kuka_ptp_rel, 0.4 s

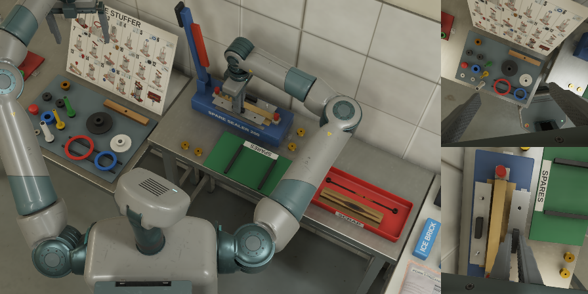R joints 100 39 -90 97 -81 95 -2, 625 -219 924, 0 1 -100, -87 50 0, 11. L joints 135 20 -125 56 -47 102 -153, 681 230 1193, 0 0 -100, 0 -100 0, 128. Torso joints 571. Base. Camera -488 -181 2447, 53 1 -85, 0 -100 -2

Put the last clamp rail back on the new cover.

R: PTP_REL {A1 -0.18, A2 0.14, A3 0.01, A4 0.02, A5 -0.17, A6 -0.09, A7 -0.14}
R: GRIP(0.2)
L: PTP_REL {A1 0.04, A2 0.00, A3 0.00, A4 0.06, A5 0.01, A6 -0.01, A7 0.05}
